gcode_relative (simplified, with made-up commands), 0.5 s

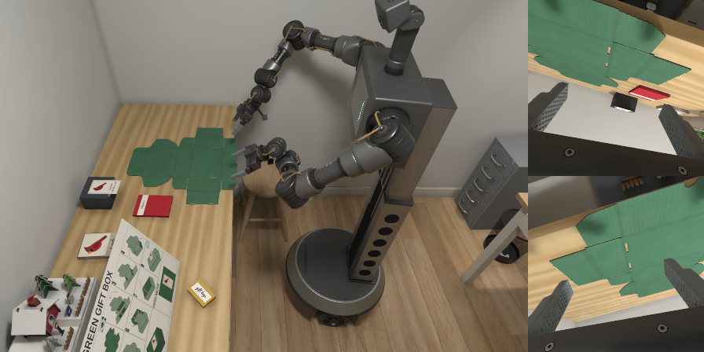R 619 -275 914, 56 15 -81, -14 99 9, 110. L 576 -1 912, 82 6 -57, -13 99 -9, 110. Base. Camera 399 1097 1976, 3 -70 -71, -99 -10 5

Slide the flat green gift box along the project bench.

T1 G91 G1 X5.2 Y-4.3 Z-20.1 A0.2 B0.1 C-0.1 S107.0
T2 G91 G1 X4.1 Y5.7 Z-19.8 A-0.3 B0.4 C0.0 S107.0
